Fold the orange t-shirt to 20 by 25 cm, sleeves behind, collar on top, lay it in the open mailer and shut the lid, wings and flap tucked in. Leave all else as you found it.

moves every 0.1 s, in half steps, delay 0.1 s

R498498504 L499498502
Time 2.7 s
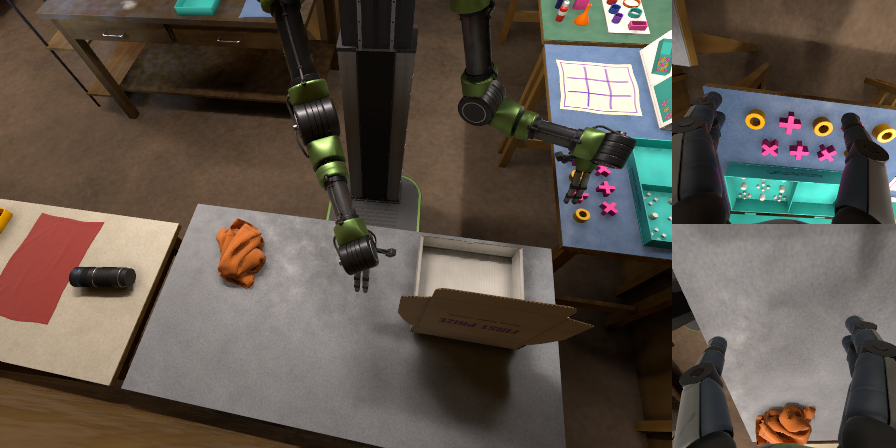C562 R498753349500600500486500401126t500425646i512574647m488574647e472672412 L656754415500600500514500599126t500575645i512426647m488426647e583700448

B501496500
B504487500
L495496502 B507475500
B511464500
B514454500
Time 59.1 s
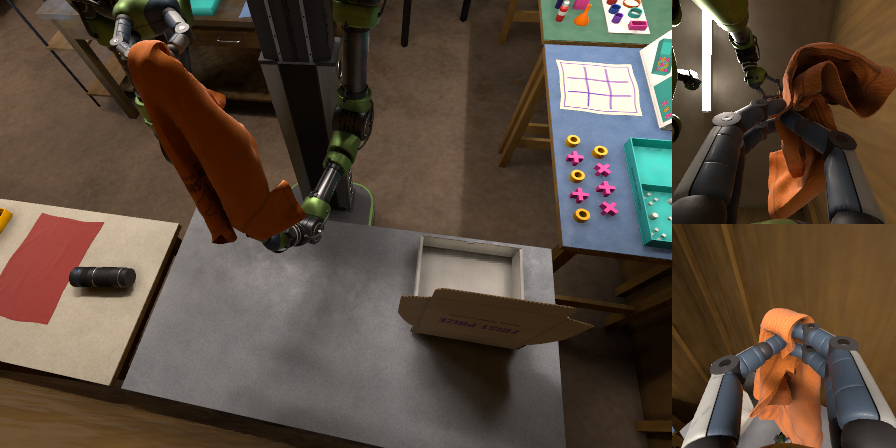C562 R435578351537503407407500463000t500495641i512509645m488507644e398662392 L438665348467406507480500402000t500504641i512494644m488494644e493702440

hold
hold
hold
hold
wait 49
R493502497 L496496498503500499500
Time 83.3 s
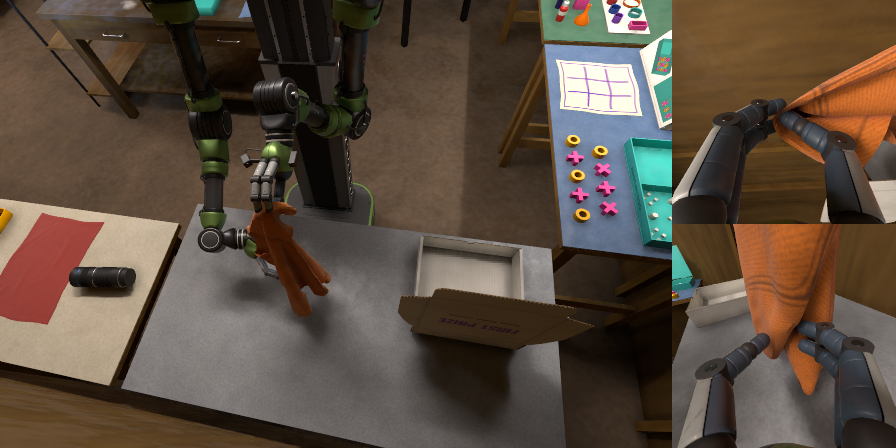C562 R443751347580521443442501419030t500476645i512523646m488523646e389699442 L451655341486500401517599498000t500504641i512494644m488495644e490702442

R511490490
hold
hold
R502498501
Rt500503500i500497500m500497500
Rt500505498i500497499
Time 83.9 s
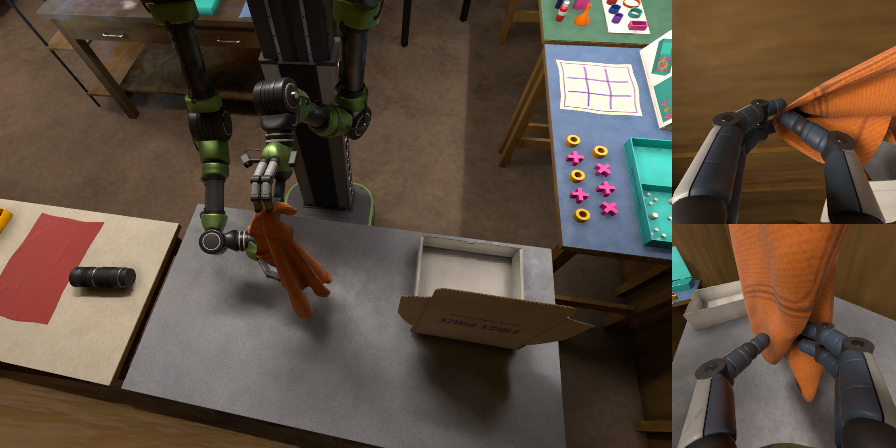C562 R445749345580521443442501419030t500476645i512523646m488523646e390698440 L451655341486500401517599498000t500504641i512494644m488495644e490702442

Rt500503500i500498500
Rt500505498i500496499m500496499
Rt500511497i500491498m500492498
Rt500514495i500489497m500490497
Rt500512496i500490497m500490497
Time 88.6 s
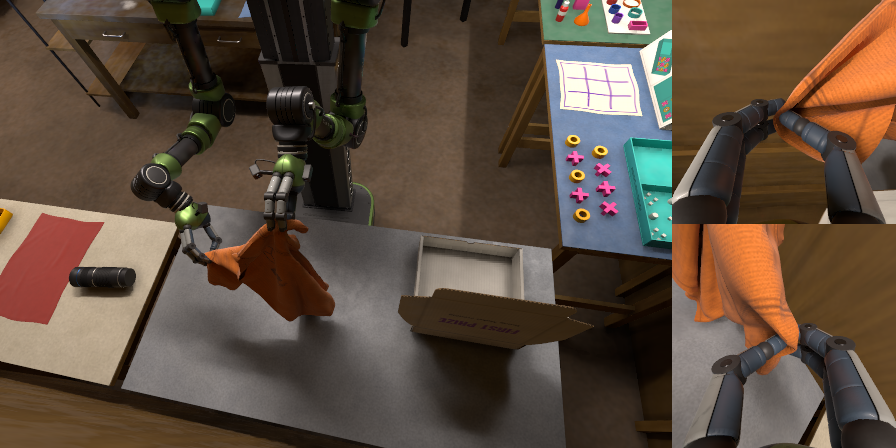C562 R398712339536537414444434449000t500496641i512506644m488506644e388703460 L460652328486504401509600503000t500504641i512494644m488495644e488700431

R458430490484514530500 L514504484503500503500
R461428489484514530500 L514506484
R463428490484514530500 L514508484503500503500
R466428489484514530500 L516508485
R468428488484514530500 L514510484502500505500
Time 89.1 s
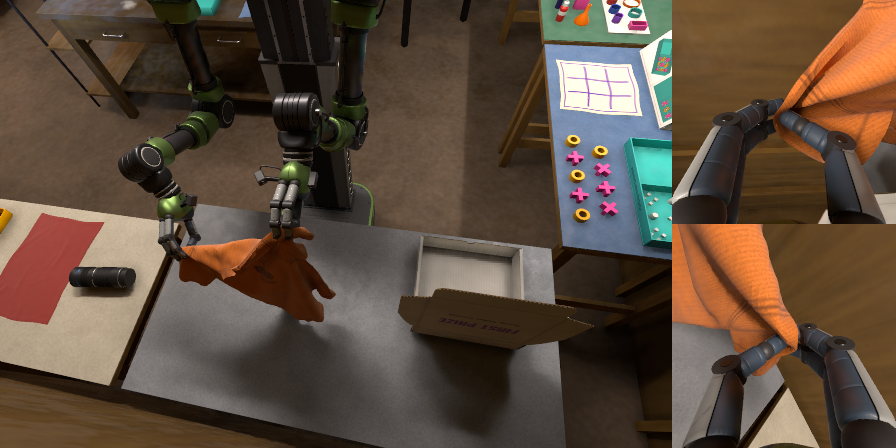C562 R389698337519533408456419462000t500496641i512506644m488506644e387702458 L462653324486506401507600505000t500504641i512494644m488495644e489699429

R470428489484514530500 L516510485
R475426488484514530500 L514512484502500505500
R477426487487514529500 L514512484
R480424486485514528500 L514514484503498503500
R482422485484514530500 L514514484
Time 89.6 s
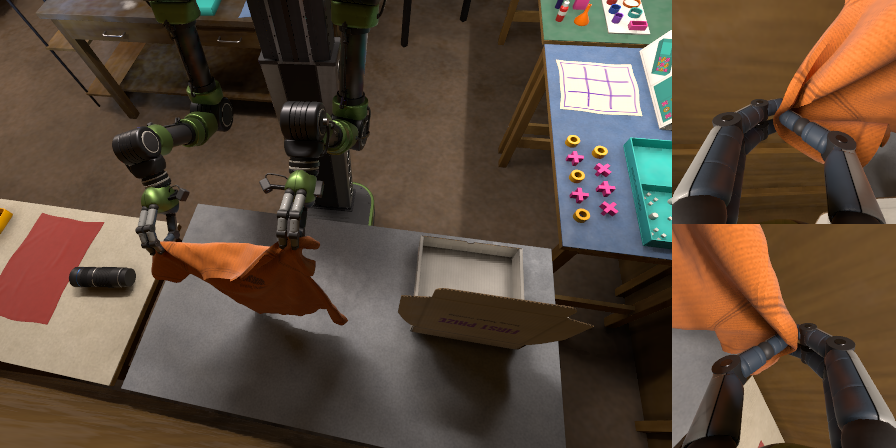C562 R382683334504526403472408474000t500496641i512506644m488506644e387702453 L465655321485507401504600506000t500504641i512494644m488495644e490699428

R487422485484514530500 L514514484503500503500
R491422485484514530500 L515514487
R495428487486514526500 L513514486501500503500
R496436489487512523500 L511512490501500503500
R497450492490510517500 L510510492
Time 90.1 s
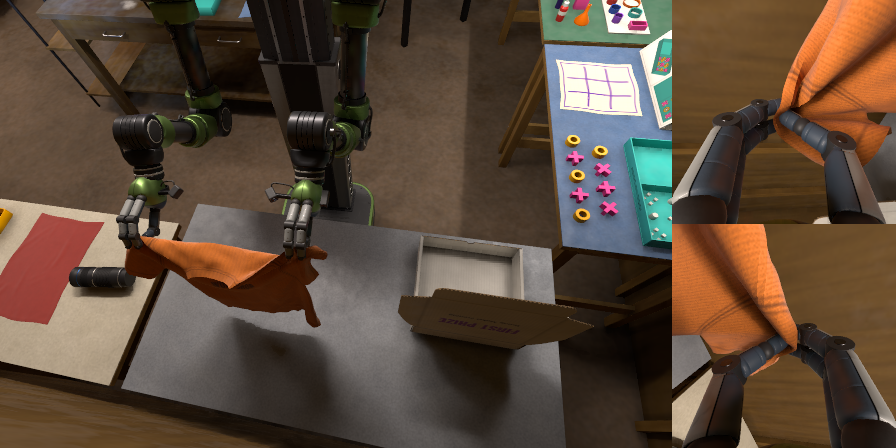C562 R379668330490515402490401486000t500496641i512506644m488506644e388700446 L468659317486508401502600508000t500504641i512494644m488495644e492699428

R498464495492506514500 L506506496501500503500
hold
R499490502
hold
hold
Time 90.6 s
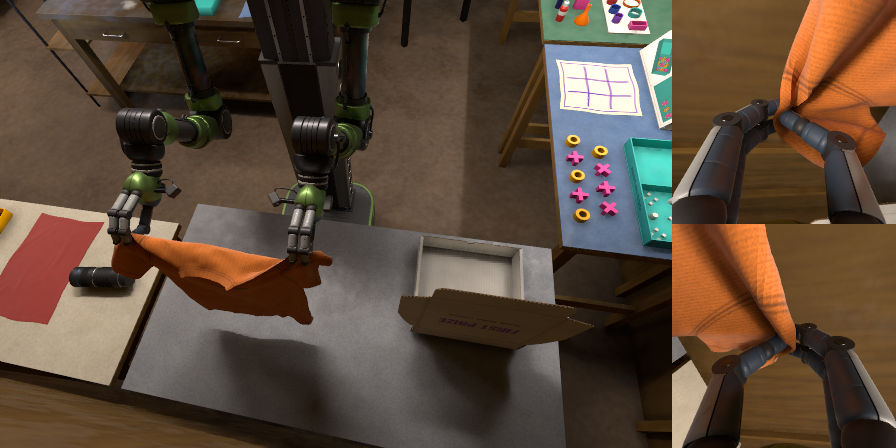C562 R379661329485509402498400491000t500496641i512506644m488506644e389699443 L469660315485509401501600508000t500504641i512494644m488495644e492699428

hold
hold
hold
hold
hold
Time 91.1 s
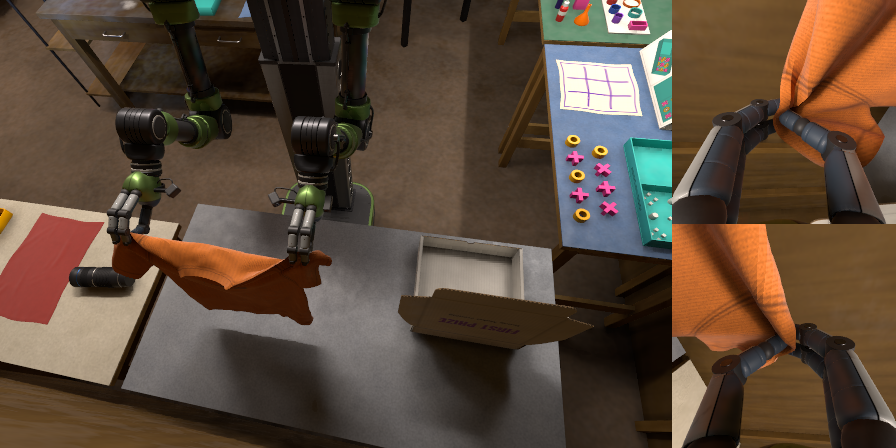C562 R378661329485509401499400491000t500496641i512506644m488506644e389699443 L469660315485509401501600509000t500504641i512494644m488495644e492699428

hold
hold
hold
hold
hold
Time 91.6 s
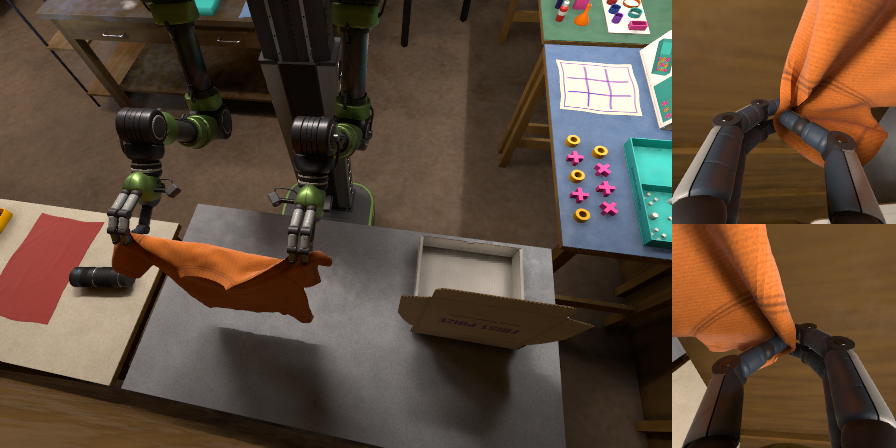C562 R378661329485509401499400491000t500496641i512506644m488506644e389699443 L469660315485509401501600508000t500504641i512494644m488495644e492699428

hold
hold
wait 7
R500498491 L500498491
R497498479 L498498479
R494496460 L497496459
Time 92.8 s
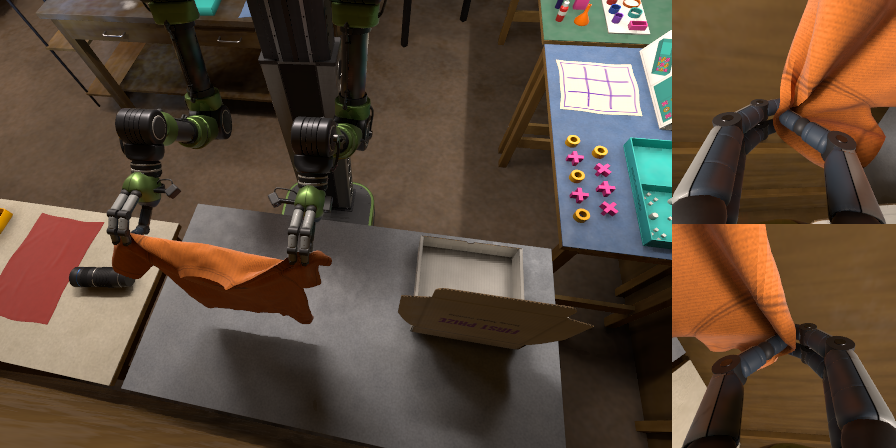C562 R378661328485509401499400491000t500496641i512506644m488506644e389699443 L469660315485509401501600509000t500504641i512494644m488495644e492699427

R490496445 L495496443
R488496429 L493496429
R487494417 L492494417
R485494412 L490494412
R486494410 L490494410
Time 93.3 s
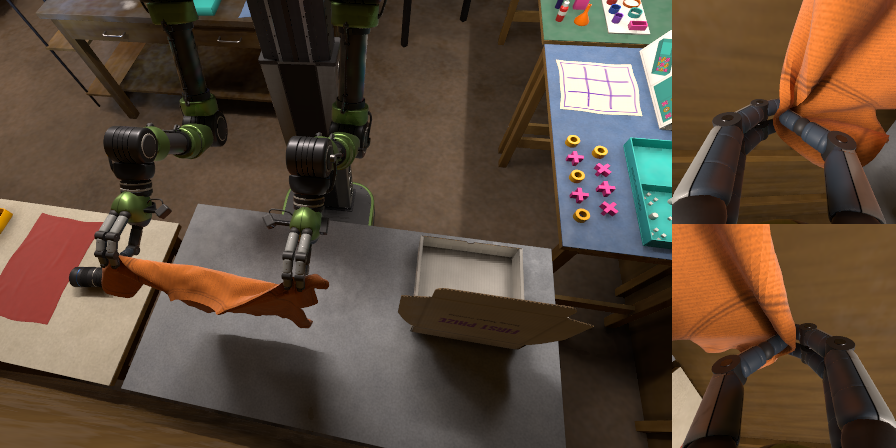C562 R376660314485509402499400491000t500496641i512506644m488506644e388696434 L467660301486509401501600509000t500504641i512494644m488495644e490696418

R486498410502500501500 L490498410
R485502412 L490502412503500499500
R487512413504500500500 L490512412
R487522417505500498500 L490522416504500500500
R490540430505500498500 L490540430506500501500
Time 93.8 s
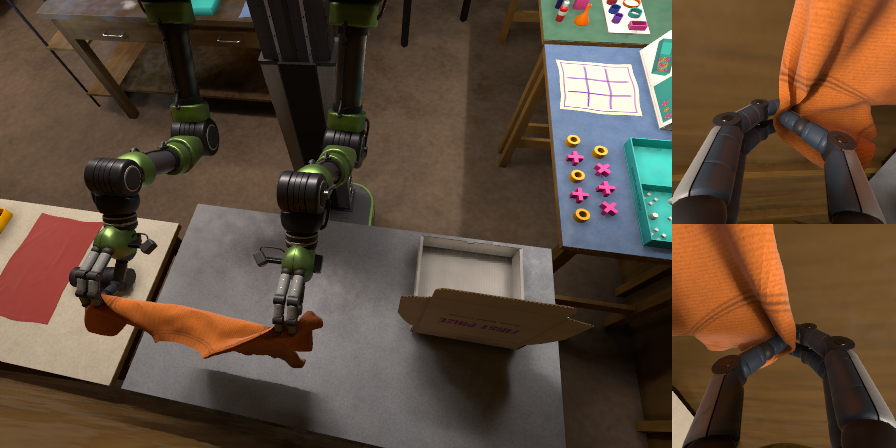C562 R373661295485510402499401490000t500496641i512506644m488507644e386689420 L465661282486510402501600510000t500504641i512494644m488495644e488689405

R491556448505500498500 L494556447507500499500
R496570474506500501500 L496570474507500499500
R498578499506500501500 L501578498505500498500
R503582523506500501500 L503582523505500498500
R505582537505500498500 L505582537505500498500
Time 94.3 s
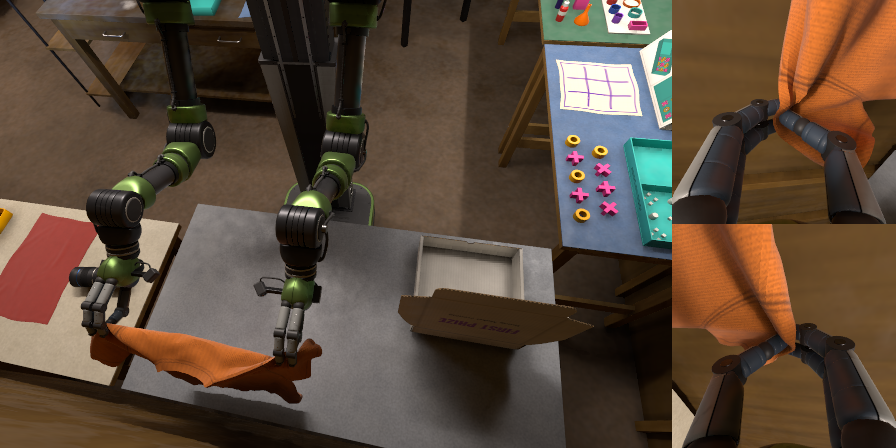C562 R372674287485515402498401485000t500496641i512506644m488507644e386686416 L463674273486514402502599514000t500504641i512494644m488495644e488686401

R507580547507500499500 L506580549507500499500
R508578554507500499500 L508578554509500500500
R508574559509500500500 L508576559509500500500
R509572563512500499500 L509572561511500500500
R509568563512500499500 L509570563512500499500
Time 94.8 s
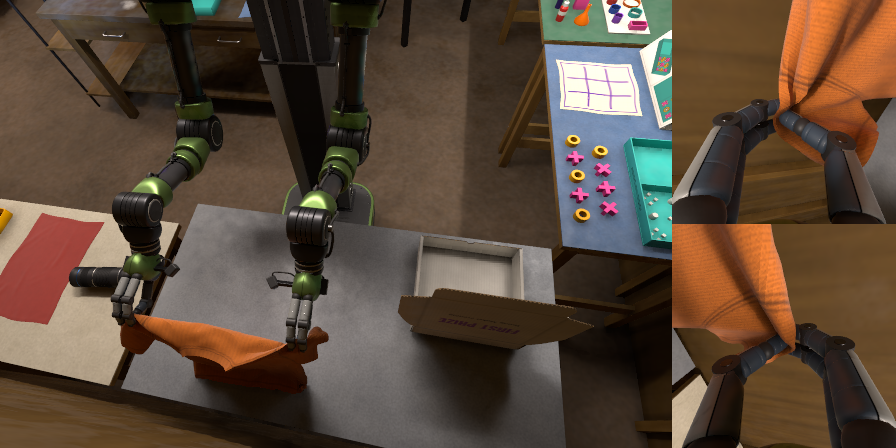C562 R373691297485520403497402480000t500496641i512506644m488507644e387693427 L465690283486520403503598519000t500504641i512494644m488495644e490693412

R508568565512500499500 L508568565512500499500
R508568565512500499500 L508568565512500499500
R510570566512500499500 L510568566512500499500
R510568566512500497500 L510568566512500497500
R509568568514500498500 L509568568512500497500
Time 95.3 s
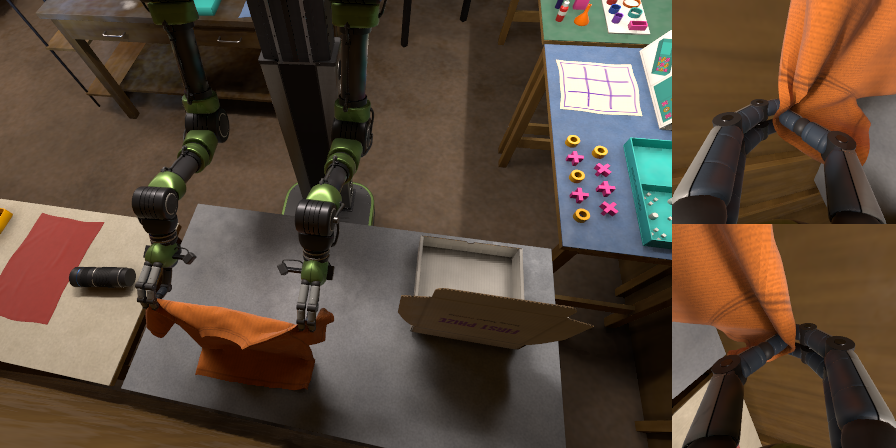C562 R375706310486528405496404472000t500496641i512506644m488507644e388698439 L467705296486528405504596528000t500504641i512494644m488495644e492698424

R509566568514500498500 L509566568514500498500
R509566568513500499500 L508566570514500498500
R509566568512500499500 L509566568513500499500
R509566568512500499500 L511566569513500499500
R510566570514500498500 L511566569513500499500
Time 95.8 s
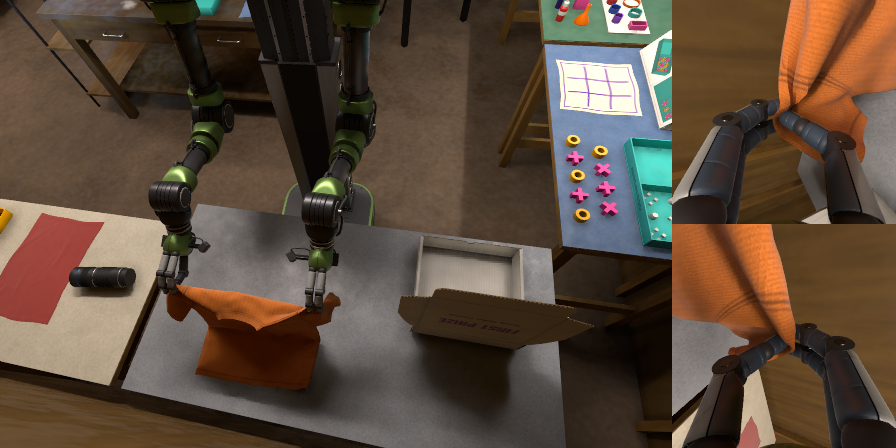C562 R377720323486537408495407463000t500496641i512506644m488507644e389701451 L469719310486537408505593537000t500503641i512494644m488495644e495701435

R510564570514500498500 L510566570514500498500
R511564569514500498500 L508564570514500498500
R509566568514500498500 L509564568514500498500
R509566568514500498500 L511564569512500497500
R508566570514500498500 L511566569514500498500
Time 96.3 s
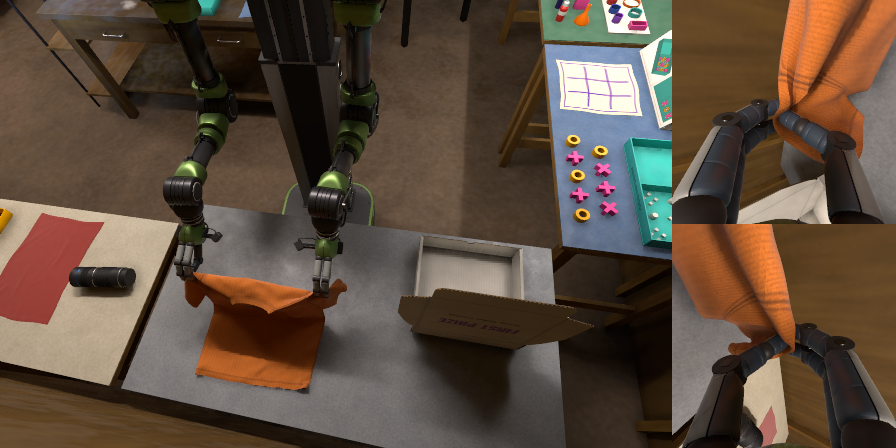C562 R379734337487546412493411454000t500496641i512506644m488507645e390703462 L471733324487546412507589546000t500503641i512494644m488495644e497703447

R510566570514500498500 L510566570514500498500
R511564569514500498500 L511566569514500498500
R511564569516500499500 L509566568516500499500
R510564570518500499500 L509564568516500499500
R508564570519500498500 L508564570519500498500
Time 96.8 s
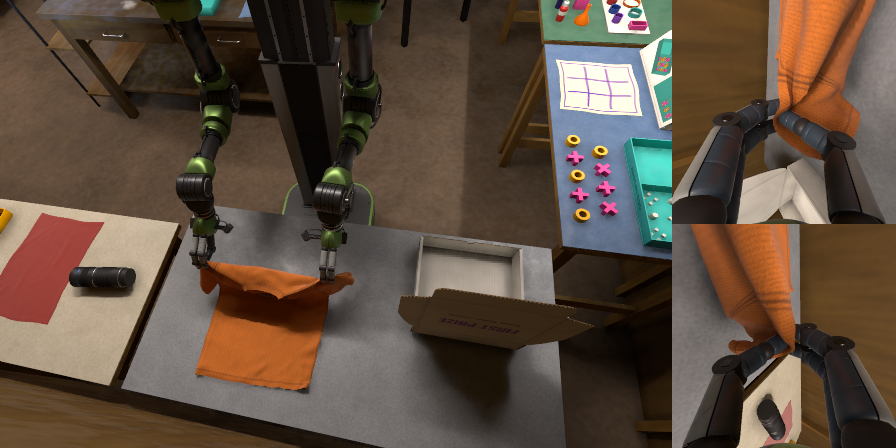C562 R381748351487555418492417445000t500496641i512506645m488507645e390703473 L473747337488555417508584554000t500503641i512494644m488495644e500703457

R508564570519500498500 L510564570519500498500
R509564568519500498500t500518490 L510564570519500498500
R511564569519500498500 L510564570519500498500
R510564570519500498500 L510564570521500498500
R510564570520500496500 L510562570521500498500
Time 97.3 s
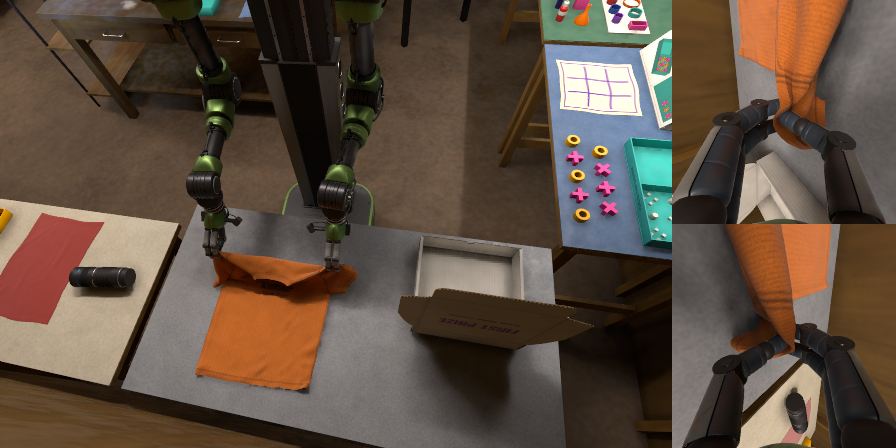C562 R383761365488566426490425435000t500496641i512506645m488507645e390703480 L475761352489565425510576565000t500503640i512494644m488495644e502703464

R509560572521500497500 L511560573521500497500
R509556577523500497500 L510554575524500496500
R510548579523500497500i500483491 L510548579524500496500
R511542582524500496500 L512542580523500497500
R512532580521500497500 L510532579521500498500
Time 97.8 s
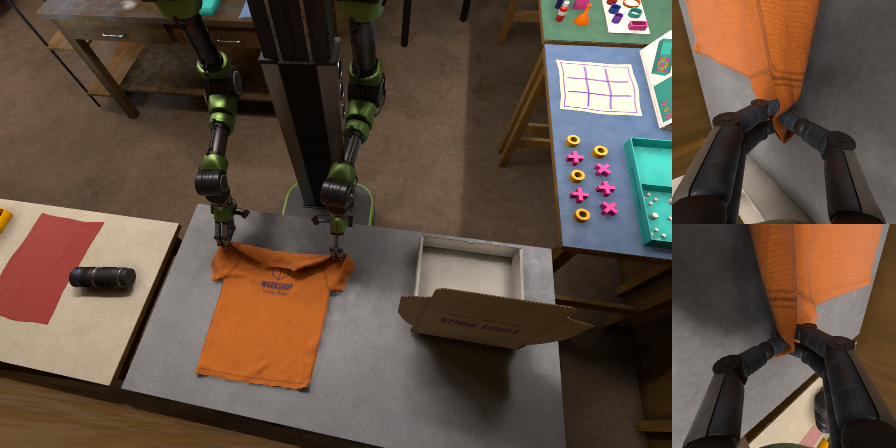C562 R385773380490577437489436424000t500497641i512506645m488507645e390702486 L477773367491577437511564576000t500503640i512494644m488495644e504702469

R511522573519500498500 L510524575519500498500
R508514561516498499500 L508514561514500498500
R505510546512500499500 L507510547512500499500
R503506528
L502502514
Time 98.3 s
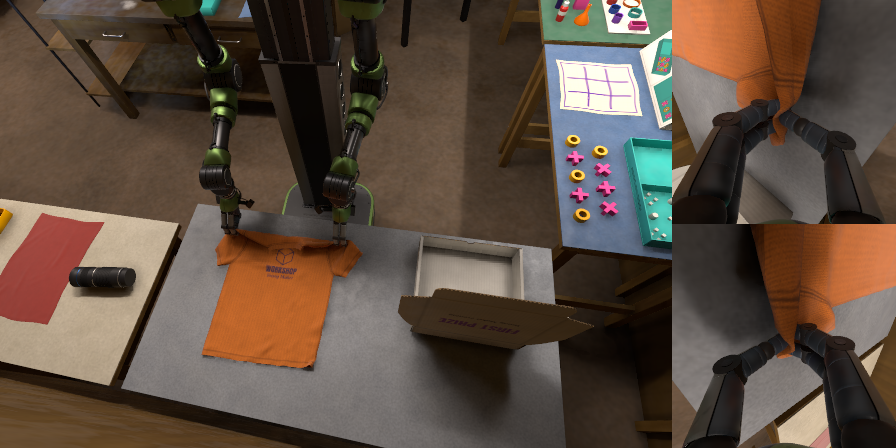C562 R387778393492584446488445417000t500497641i512506645m488507645e390701492 L479777380492583445512555582000t500503640i512494644m488495644e506701475

hold
hold
hold
hold
hold
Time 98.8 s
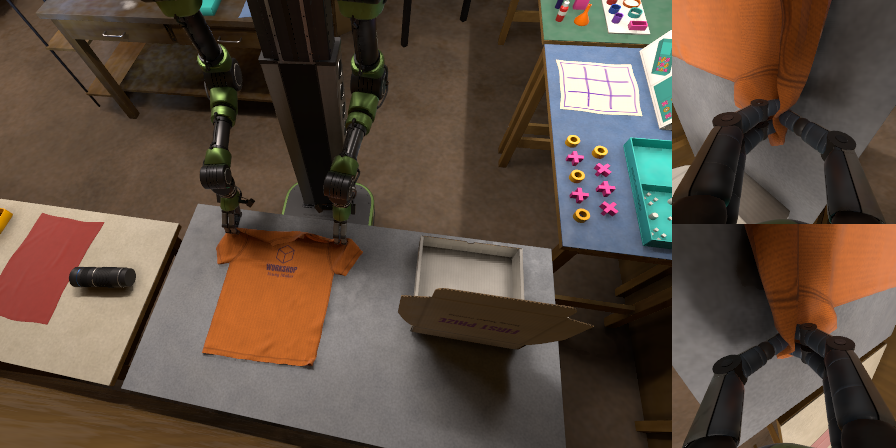C562 R387778394492584447487446417000t500497641i512506645m488507645e390701493 L479778381492584446512554583000t500503640i512494644m488495644e506701476

hold
R500500500
hold
hold
hold
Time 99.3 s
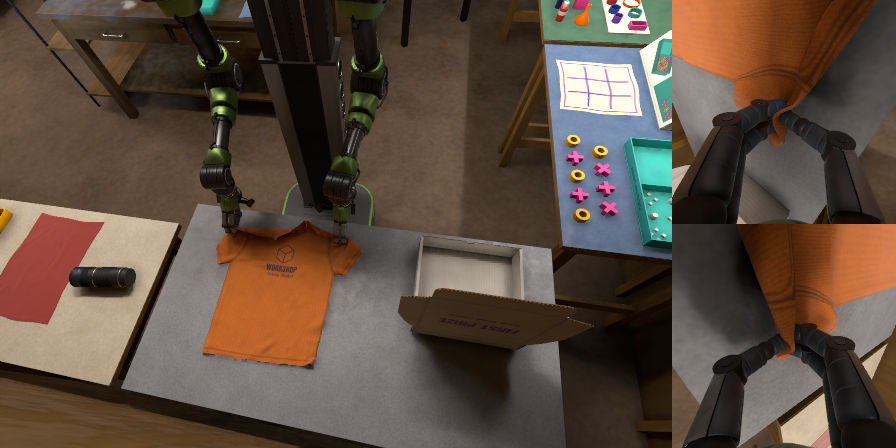C562 R387778394492584447487446417000t500497641i512506645m488507645e390701493 L479778381492584446512554583000t500503640i512494644m488495644e506701476

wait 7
R499488497497500501500 L499488497496500500500
R500474491496500500500 L500476491494500499500
R499456484490500502500 L497456483491500500500
R499440478486500502500 L495440478486500502500
R497424472481500502500 L494424471483500503500
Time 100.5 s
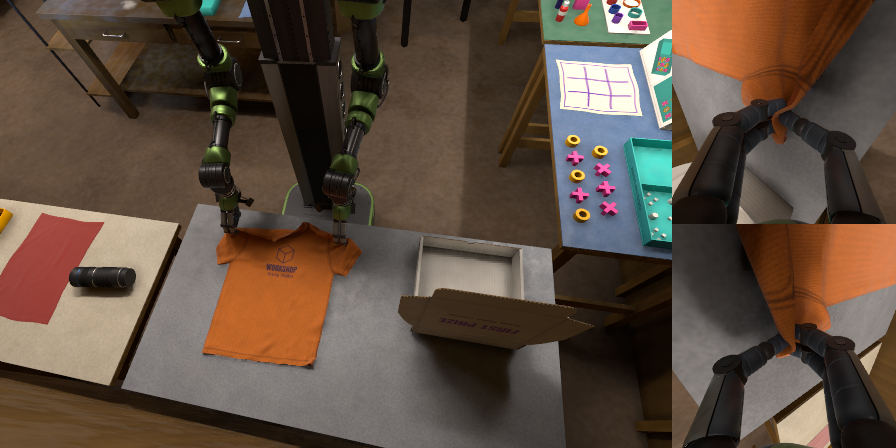C562 R387775393491583445488444418000t500497641i512506645m488507645e390701493 L479774379492582444512557582000t500503640i512494644m488495644e506700477

R496412465479498502500 L493412466479500503500
R496406461479498503500 L494406460479500503500
R494404455477500503500 L495404458477500503500
R495404454477500503500 L495404454477500503500
R493404453477500503500 L495404454477500503500
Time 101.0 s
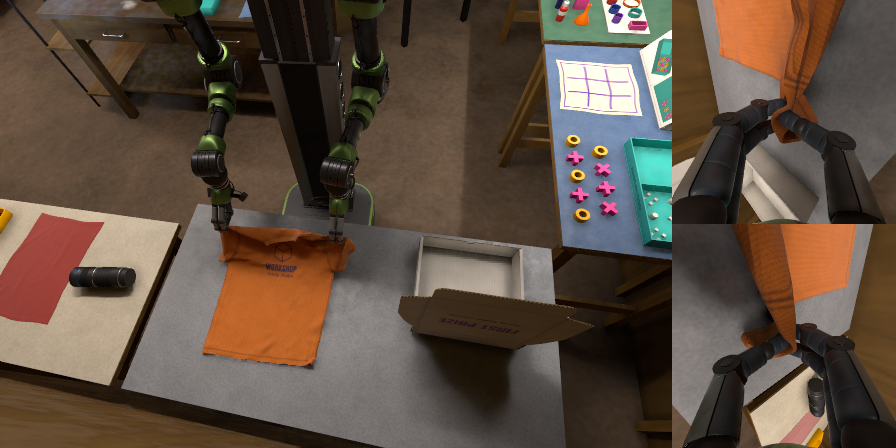C562 R386758385490574434489433426000t500497641i512506645m488507645e390700495 L478757372490574433511567573000t500503640i512494644m488495644e507700478

R493404453477500503500 L494404451477500503500
R493404453477500503500 L493406453477500503500
R493404453479500503500 L493406453477500503500
R493406453478500505500 L493406453477500503500
R493406453476500504500 L495404454477500503500
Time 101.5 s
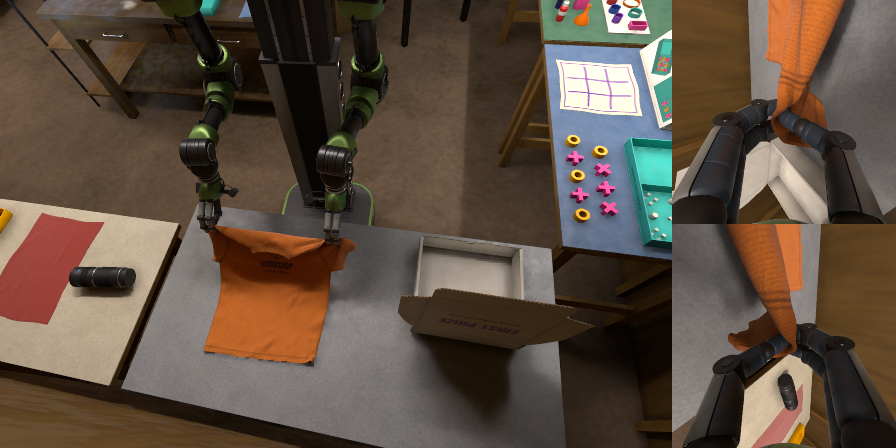C562 R385738375489563423491422438000t500496641i512506645m488507645e390701492 L476737362489562422509578561000t500503640i512494644m488495644e506701476

R496404452477500503500 L495404454477500503500
R495404454477500503500 L495404454477500503500
R494404455477500503500 L494404455477500503500
R494404460476500504500 L493402457476500504500
R495400463474500504500 L495402463476500504500
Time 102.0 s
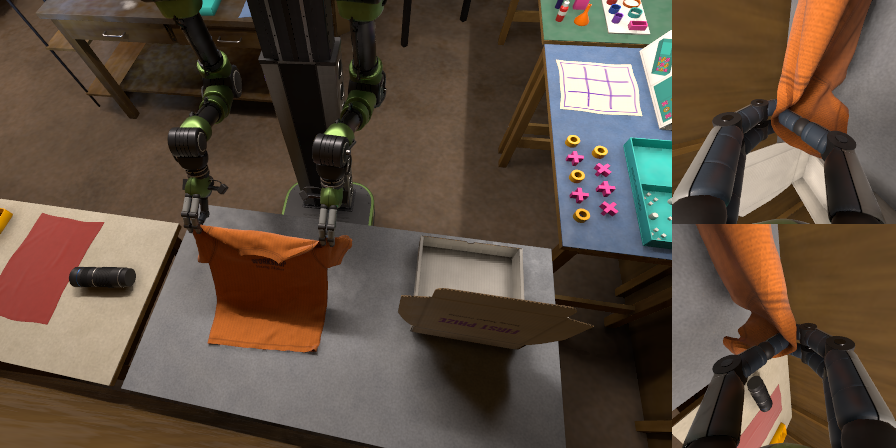C562 R383718365487550414493413451000t500496641i512506645m488507645e390702486 L475718351487549414508587548000t500503640i512494644m488495644e504702470

R496400465474500504500 L496400465474500504500
R495398467474500504500t500518489 L495400467474498504500
R495400467474500504500m500483491 L495398467474498504500
R495400467474500504500 L495400467474500504500
R495400467474500504500 L496398465474500504500
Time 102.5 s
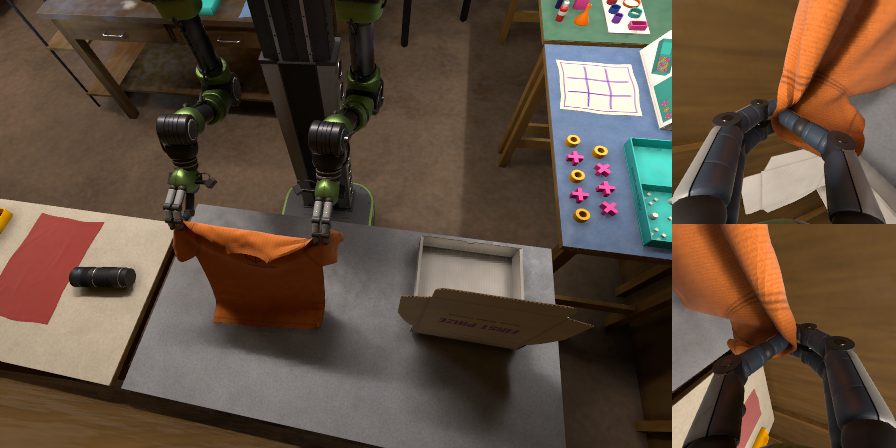C562 R382698357486534407495406467000t500496641i512506645m488507645e390703479 L473697343487533407505594533000t500503640i512494644m488495644e502703463

R495398467474500504500 L497400468474500504500
R496396474474500504500 L496396474474500504500
R499396484474500504500 L499398484474500504500
R499402493477500503500 L499402493477500503500
R500414500479500503500 L500412500477500503500
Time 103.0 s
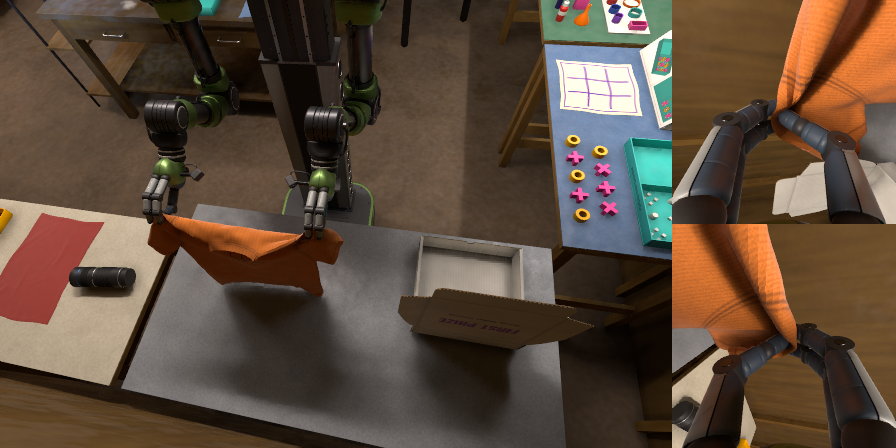C562 R381676350486516402498401484000t500496641i512506645m488507645e390703469 L473676337486516402502599516000t500503640i512494644m488495644e499703454

R499430502481500502500 L499428502481500502500
R501448503486500502500 L501448503486500502500
R501466503 L501468503
hold
hold
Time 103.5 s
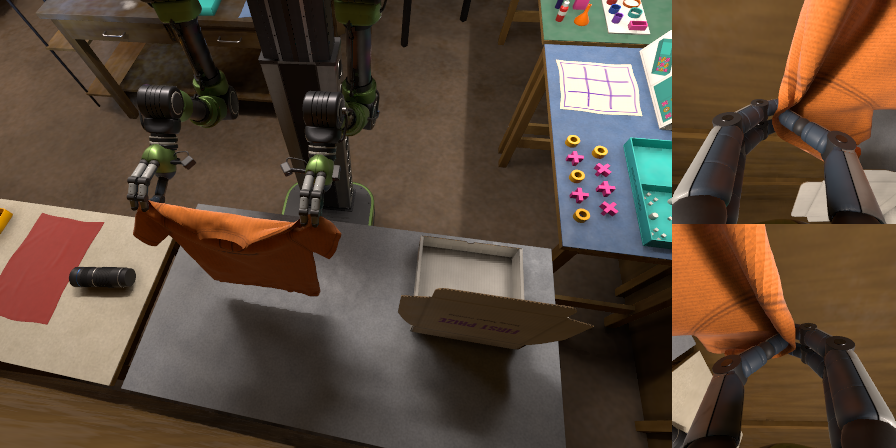C562 R381663349485505401500400495000t500496641i512506645m488507645e390703465 L472662336486504401500600504000t500503640i512494644m488495644e498703449

hold
hold
hold
hold
hold
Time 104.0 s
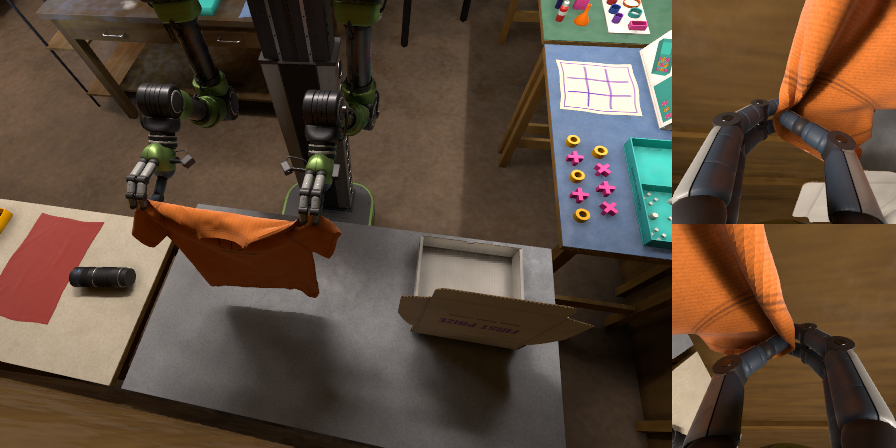C562 R381662349485504401500400496000t500496641i512506645m488507645e390703465 L473661336486503401500600503000t500503640i512494644m488495644e498703449

L499498502 B496500500
B485500500
B472500500
B460500500
B450500500
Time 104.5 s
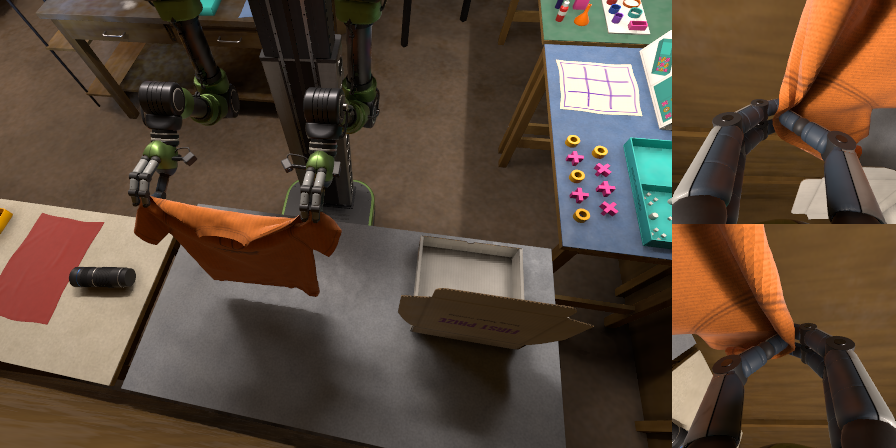C562 R382663354485505401500400495000t500496641i512506645m488507645e391703471 L473662340486504401500600504000t500503640i512494644m488495644e499703455

B442500500
B439500500
B438500501
B440500501
B445500500
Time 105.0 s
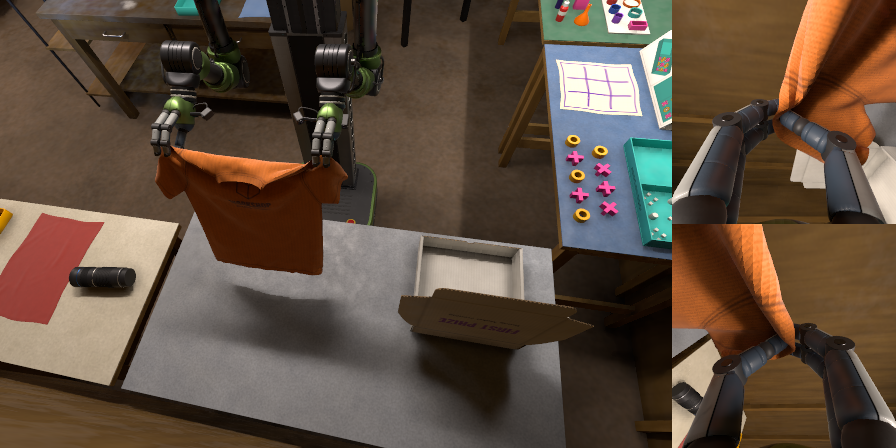C562 R387662387485504401500400496000t500496641i512506645m488507645e395703502 L478661374486503401500600503000t500503640i512494644m488495644e503703486

B453500500
B463500500
B474500500
B487500500
hold
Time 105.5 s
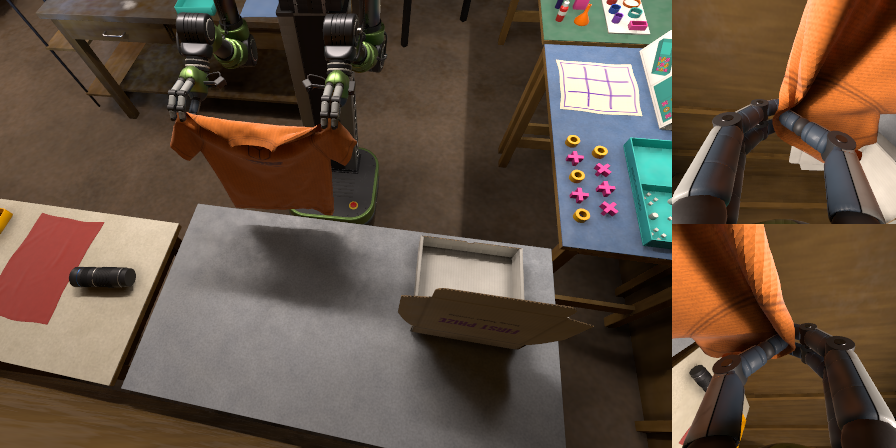C562 R390661411486504401500400496000t500496641i512506645m488507645e399703525 L482661398486503401500600503000t500503640i512494644m488495644e507703509

hold
hold
hold
hold
hold
